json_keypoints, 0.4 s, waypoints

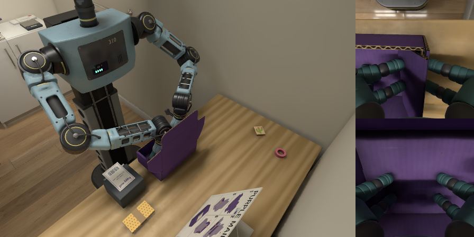R 407 4 7, 0 0 -100, -1 100 0, 60, tips 19 -38 120, 19 39 120, -19 38 120, -19 -38 120. L 375 138 26, -1 -6 -100, 0 100 -6, 25, tips 19 21 108, 19 -20 107, -19 -20 107, -19 20 108. Base. Camera 864 -390 865, -49 52 -70, 73 68 0
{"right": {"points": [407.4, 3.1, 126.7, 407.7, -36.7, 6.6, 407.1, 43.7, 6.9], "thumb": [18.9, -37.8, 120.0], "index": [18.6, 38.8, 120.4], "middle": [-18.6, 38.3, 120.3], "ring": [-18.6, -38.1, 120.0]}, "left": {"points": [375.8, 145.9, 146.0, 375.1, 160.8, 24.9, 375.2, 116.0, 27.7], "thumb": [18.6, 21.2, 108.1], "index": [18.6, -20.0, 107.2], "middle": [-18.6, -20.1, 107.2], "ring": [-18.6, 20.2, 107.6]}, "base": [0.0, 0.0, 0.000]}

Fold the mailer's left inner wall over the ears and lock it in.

{"right": {"points": [406.1, 1.1, 115.3, 405.9, -31.0, -4.7, 405.7, 33.2, -4.6], "thumb": [19.2, -36.3, 120.9], "index": [18.6, 33.8, 121.2], "middle": [-18.6, 38.4, 121.2], "ring": [-18.6, -35.2, 120.9]}, "left": {"points": [383.9, 144.3, 126.9, 362.7, 163.3, 8.7, 362.9, 125.5, 8.7], "thumb": [18.6, 18.6, 107.2], "index": [18.6, -15.6, 106.0], "middle": [-18.6, -16.0, 106.8], "ring": [-18.6, 15.3, 106.2]}, "base": [0.0, 0.2, 0.000]}
